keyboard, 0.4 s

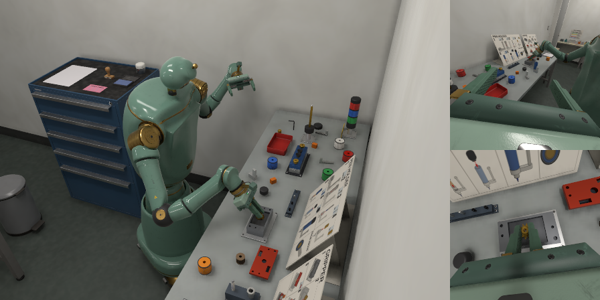R 98 1088 1055, 60 77 -23, -36 0 -93, 15. L 58 895 1747, 17 9 -98, -98 14 -15, 110. Base. Camera 1157, -2 59 81, 100 4 0

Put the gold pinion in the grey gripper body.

R> d1 f7 x15
